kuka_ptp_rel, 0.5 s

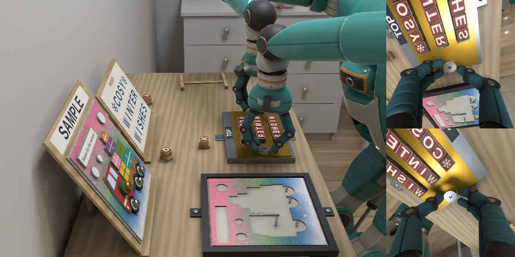R joints 116 47 -78 115 96 -85 145, 404 -25 890, 1 0 -100, 63 -78 0, 26, tips 0 -22 145, 12 21 146, -12 21 146. L joints 127 71 -99 120 -78 72 -138, 439 163 890, 1 -1 -100, -86 50 -1, 25, tips 0 21 145, 12 -22 147, -12 -20 146. Torso joints 399. Base. Camera 759 965 1408, -17 -86 -49, -98 20 -1

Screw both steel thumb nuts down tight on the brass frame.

R: PTP_REL {A1 -1.08, A2 -0.16, A3 1.86, A4 0.41, A5 -0.65, A6 -1.93, A7 -63.46}
R: GRIP(26.9)
R: SET_thumb({thumb_x 0.0, thumb_y -0.9, thumb_z 0.0})
R: SET_index({index_x 0.0, index_y 0.1, index_z 1.1})
L: PTP_REL {A1 4.37, A2 -0.67, A3 -5.03, A4 -0.14, A5 1.71, A6 -2.67, A7 63.31}
L: GRIP(26.7)
L: SET_thumb({thumb_x 0.0, thumb_y 2.9, thumb_z 1.1})
L: SET_middle({middle_x 0.0, middle_y -1.0, middle_z 0.1})
SET_torso({t1 -0.9})
